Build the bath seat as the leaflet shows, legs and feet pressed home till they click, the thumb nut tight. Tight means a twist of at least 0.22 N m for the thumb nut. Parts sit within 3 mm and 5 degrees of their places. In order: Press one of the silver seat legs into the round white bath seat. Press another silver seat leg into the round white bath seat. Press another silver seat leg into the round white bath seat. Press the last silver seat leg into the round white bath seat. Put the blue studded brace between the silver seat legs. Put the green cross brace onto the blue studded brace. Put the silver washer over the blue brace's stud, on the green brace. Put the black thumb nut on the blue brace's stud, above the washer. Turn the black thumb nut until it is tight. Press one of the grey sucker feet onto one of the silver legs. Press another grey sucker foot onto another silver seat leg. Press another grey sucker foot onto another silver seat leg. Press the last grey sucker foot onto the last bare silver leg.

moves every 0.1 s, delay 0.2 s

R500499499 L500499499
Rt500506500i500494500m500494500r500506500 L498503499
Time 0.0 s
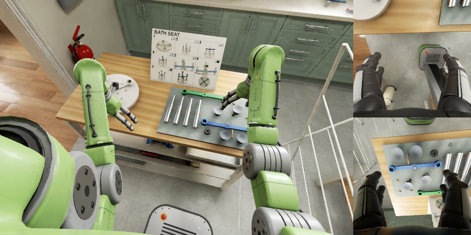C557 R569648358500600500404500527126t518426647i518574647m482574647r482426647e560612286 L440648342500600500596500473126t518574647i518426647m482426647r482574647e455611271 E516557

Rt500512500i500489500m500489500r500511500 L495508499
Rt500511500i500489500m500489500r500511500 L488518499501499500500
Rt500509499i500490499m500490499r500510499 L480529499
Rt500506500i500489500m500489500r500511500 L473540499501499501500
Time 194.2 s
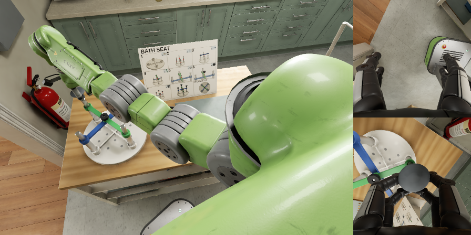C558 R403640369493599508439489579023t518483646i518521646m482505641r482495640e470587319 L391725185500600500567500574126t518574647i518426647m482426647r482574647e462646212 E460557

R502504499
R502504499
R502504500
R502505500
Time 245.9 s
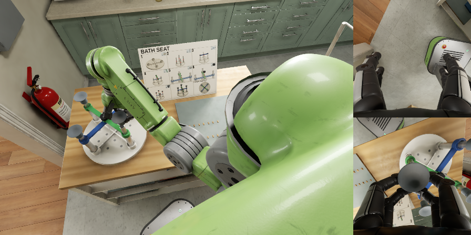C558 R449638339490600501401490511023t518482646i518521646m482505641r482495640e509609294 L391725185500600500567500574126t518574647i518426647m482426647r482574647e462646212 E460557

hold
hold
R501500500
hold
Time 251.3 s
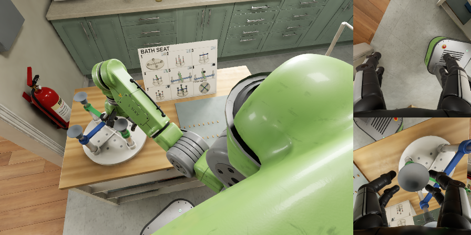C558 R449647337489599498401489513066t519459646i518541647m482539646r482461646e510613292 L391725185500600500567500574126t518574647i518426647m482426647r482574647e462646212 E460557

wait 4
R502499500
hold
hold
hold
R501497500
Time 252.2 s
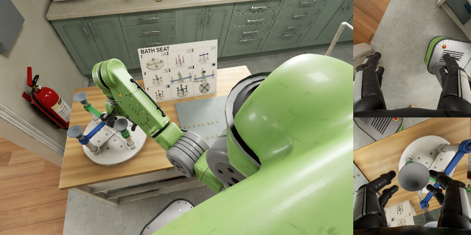C558 R449647337489599498401489513067t519459646i518541647m482541647r482459646e510613292 L391725185500600500567500574126t518574647i518426647m482426647r482574647e462646212 E460557

R501494500
R501489500
R501485499
R501481499
R502480501
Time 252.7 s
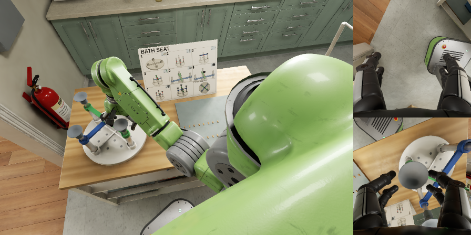C558 R449645338489599498401489513067t519459646i518541647m482541647r482459646e510612292 L391725185500600500567500574126t518574647i518426647m482426647r482574647e462646212 E460557

R505481508500500501500
R509485517500501502500t500497500i500503500m500503500r500497500
R515491530500502504500t500492500i500508500m500508500r500491500
R521495541500503506500t500487500i500514500m500514500r500486500
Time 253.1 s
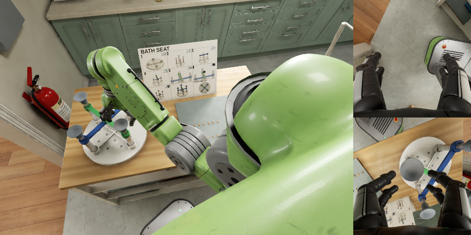C558 R450637339489599498401489513067t519459646i518541647m482541647r482459646e510606293 L391725185500600500567500574126t518574647i518426647m482426647r482574647e462646212 E460557

R526499548500503507500t500487500i500514500m500514500r500486500
R531501549500503506500
R537502544500502502500
R543502537501501499500
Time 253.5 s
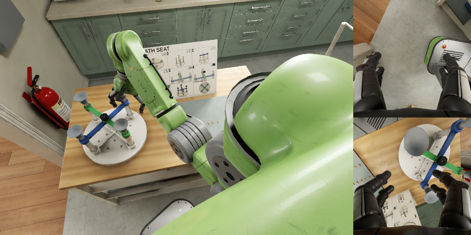C558 R458635357480598498403481517095t519444646i518555647m482555647r482445647e512606303 L391725185500600500567500574126t518574647i518426647m482426647r482574647e462646212 E460557

R548503527501499496500e514489508 Le500500501
R552504518501498494500
R551506510501497493500
R545506506501497494500
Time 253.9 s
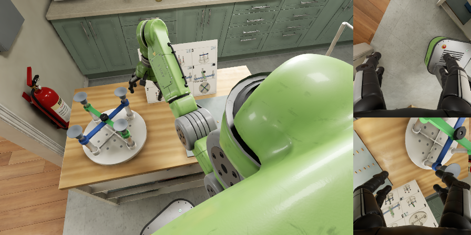C558 R474636370481598498403481517099t519442646i518558647m482558647r482442647e516604307 L391725185500600500567500574126t518574647i518426647m482426647r482574647e462646211 E460557

R533505503500497496500e509500497
R520503501e505501498
R509501500e502501499
R503500499500500499500e500500499
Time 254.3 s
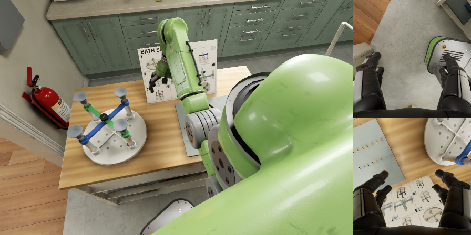C558 R493639374488599498401488513099t519442646i518558647m482558647r482442647e522602306 L391725185500600500567500574126t518574647i518426647m482426647r482574647e461646212 E460557

Re499500499
hold
hold
hold
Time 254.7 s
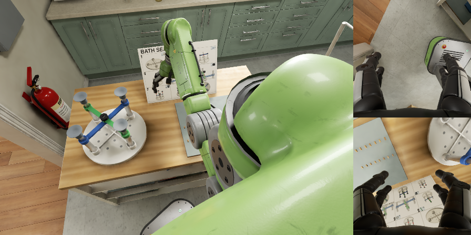C558 R494639374489599497401489513099t519442646i518558647m482558647r482442647e522602306 L391725185500600500567500574126t518574647i518426647m482426647r482574647e461646212 E460557

hold
hold
hold
hold
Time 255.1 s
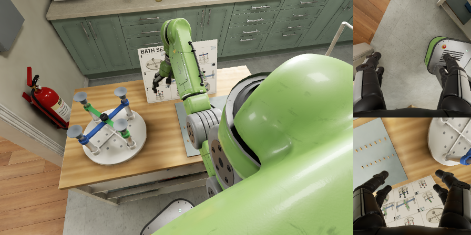C558 R494639374489599497401489513099t519442646i518558647m482558647r482442647e522602306 L391725185500600500567500574126t518574647i518426647m482426647r482574647e461646212 E460557

hold
hold
hold
hold
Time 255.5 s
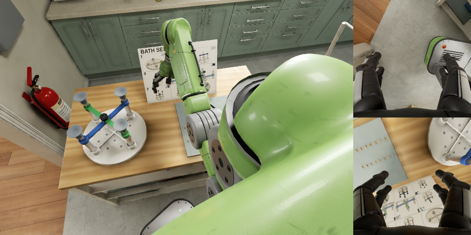C558 R494639374489599497401489513099t519442646i518558647m482558647r482442647e522602306 L391725185500600500567500574126t518574647i518426647m482426647r482574647e461646212 E460557

done
